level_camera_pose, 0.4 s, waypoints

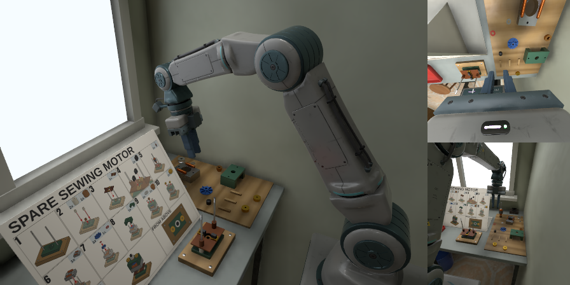R -52 433 727, 26 95 -14, 46 1 89, 20. Base. Camera 626, 1 48 87, 100 -1 0
R487608432526595486546501589020 B500500500

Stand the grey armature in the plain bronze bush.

R470610450509600495546500589020
